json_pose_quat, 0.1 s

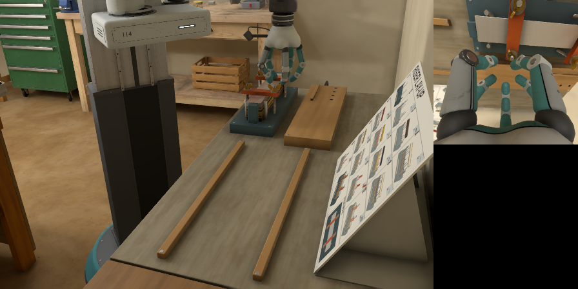R 381 333 119, 0 0 -100, 10 99 0, 45, tips 0 -36 145, 26 -8 145, 16 22 144, -16 22 145, -26 -9 145. Camera 1382 -328 491, -82 37 -44, 43 90 -5
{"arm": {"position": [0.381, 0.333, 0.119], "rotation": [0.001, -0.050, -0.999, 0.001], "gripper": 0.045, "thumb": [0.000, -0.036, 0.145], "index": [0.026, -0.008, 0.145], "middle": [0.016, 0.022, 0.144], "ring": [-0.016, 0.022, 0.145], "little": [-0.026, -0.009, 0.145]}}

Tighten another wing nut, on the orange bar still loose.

{"arm": {"position": [0.376, 0.331, 0.119], "rotation": [0.001, 0.167, -0.986, 0.001], "gripper": 0.048, "thumb": [0.000, -0.035, 0.146], "index": [0.029, -0.010, 0.147], "middle": [0.018, 0.025, 0.146], "ring": [-0.018, 0.025, 0.147], "little": [-0.029, -0.009, 0.147]}}
